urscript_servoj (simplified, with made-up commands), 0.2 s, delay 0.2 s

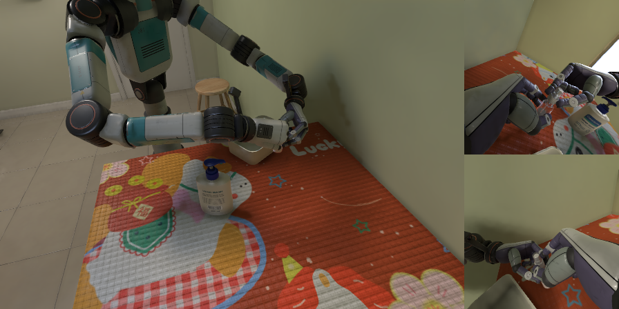R joints 50 41 -47 81 97 -42 19, 630 -103 911, -11 81 -58, 99 15 3, 0, tips 15 34 121, 15 64 122, 7 32 70, -8 28 65, -17 31 57. L joints 58 16 -60 56 116 -40 5, 633 -95 872, -34 -86 -39, -94 34 6, 21, tips 15 -29 121, 23 -65 123, 6 -66 122, -8 -29 64, -17 -31 56. Torso joints 378. Camera 834 -674 1319, -42 64 -64, 86 51 -6
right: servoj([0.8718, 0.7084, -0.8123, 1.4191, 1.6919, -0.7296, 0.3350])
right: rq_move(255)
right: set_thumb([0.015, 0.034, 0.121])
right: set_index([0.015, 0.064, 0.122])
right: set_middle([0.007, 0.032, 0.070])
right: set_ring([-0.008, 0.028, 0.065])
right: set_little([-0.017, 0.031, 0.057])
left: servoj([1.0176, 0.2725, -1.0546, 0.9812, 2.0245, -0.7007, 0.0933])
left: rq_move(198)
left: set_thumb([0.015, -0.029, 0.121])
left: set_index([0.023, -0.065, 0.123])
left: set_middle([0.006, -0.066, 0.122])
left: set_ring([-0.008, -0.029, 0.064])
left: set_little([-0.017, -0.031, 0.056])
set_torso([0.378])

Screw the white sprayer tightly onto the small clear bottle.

right: servoj([0.8307, 0.7767, -0.8815, 1.5864, 1.3188, -0.5384, 0.8063])
right: rq_move(254)
right: set_thumb([0.016, 0.046, 0.117])
right: set_index([0.018, 0.051, 0.119])
right: set_ring([-0.009, 0.029, 0.064])
right: set_little([-0.016, 0.031, 0.058])
left: rq_move(239)
left: set_thumb([0.019, -0.055, 0.110])
left: set_index([0.021, -0.050, 0.118])
left: set_middle([0.005, -0.053, 0.117])
left: set_ring([-0.008, -0.029, 0.063])
left: set_little([-0.016, -0.031, 0.057])
